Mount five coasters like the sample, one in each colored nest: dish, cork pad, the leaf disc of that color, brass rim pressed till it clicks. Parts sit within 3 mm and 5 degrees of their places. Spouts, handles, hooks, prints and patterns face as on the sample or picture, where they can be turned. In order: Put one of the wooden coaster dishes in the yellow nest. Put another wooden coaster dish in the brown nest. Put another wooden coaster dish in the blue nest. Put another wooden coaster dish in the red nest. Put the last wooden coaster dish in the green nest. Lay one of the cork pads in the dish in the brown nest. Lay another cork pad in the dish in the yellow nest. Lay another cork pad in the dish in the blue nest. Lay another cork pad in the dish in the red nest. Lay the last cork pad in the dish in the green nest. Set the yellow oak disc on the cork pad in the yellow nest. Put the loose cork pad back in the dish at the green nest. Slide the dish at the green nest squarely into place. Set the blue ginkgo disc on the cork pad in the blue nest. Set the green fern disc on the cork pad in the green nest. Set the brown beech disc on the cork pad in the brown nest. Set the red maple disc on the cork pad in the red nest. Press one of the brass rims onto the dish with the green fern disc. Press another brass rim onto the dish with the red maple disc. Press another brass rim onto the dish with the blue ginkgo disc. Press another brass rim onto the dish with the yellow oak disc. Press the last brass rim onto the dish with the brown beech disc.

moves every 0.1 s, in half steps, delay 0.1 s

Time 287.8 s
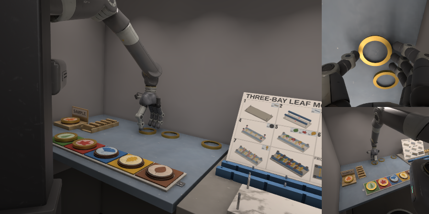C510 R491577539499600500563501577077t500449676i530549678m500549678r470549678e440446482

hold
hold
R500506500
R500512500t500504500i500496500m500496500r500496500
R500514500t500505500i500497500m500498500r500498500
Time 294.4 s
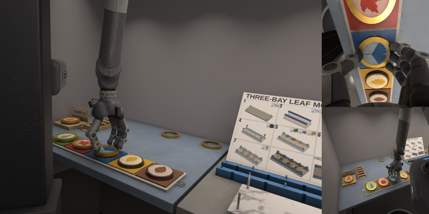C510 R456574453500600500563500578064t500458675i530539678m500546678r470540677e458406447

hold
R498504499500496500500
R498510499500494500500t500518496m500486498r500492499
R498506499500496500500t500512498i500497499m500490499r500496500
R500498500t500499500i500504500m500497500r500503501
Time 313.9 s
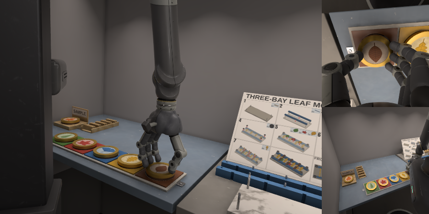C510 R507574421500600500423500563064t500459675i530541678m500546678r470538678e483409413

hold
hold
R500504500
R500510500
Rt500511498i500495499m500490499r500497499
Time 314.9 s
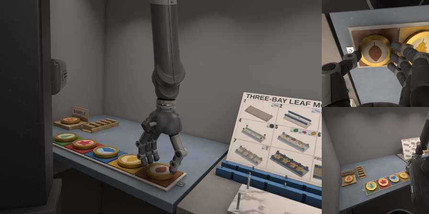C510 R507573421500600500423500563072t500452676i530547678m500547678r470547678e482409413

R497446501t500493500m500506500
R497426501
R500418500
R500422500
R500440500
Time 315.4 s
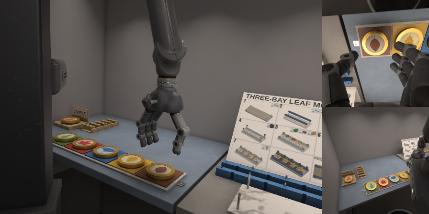C510 R507554421501600500423500563084t500445676i530552678m500553678r470553678e468395408

R500462500
R502482501
hold
R500500500
hold
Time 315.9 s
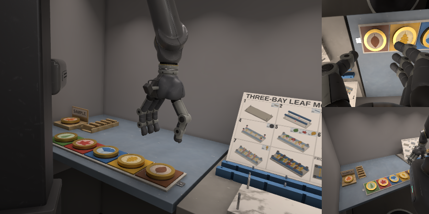C510 R507548421500600500423500563084t500445676i530552678m500553678r470553678e464392407

hold
hold
hold
hold
hold
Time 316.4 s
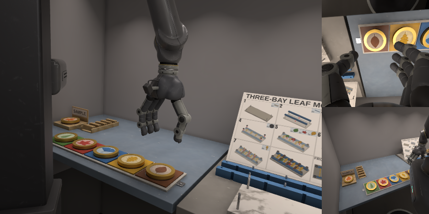C510 R507548421500600500423500563084t500445676i530552678m500553678r470553678e464392407

hold
hold
hold
hold
hold
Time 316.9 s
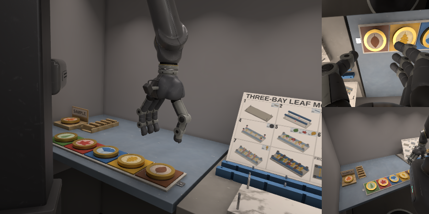C510 R507548421500600500423500563084t500445676i530552678m500553678r470553678e464392407

done
